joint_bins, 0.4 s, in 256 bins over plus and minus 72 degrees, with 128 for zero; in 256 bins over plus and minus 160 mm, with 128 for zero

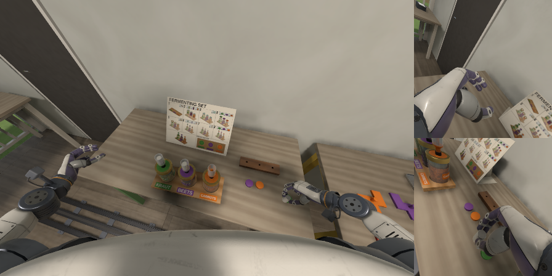R joints -52 56 18 114 89 -35 -32, 295 -367 115, -8 25 -96, 92 40 3, 17, tips 15 31 124, 24 62 125, 6 64 125, -10 41 60, -22 40 54. L joints -54 54 27 115 131 8 6, 438 460 275, 75 -57 -34, -60 -80 0, 45, tips 15 -17 125, 23 -77 125, 6 -76 125, -10 -40 66, -22 -39 60. Torso joints 914. Base. Head 0 52. Camera 125 0 769, 62 0 -79, 0 -100 0

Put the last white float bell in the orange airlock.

148 136 110 148 97 121 168 6 128 128 128 128 128 128 128 128 128 128 129 128 128 128 128 128 128 128 128 128 128 128 118 128 128 128 128 128 128 128 128 128 128 128 128 128 128 128 128 128 128 128 128 128
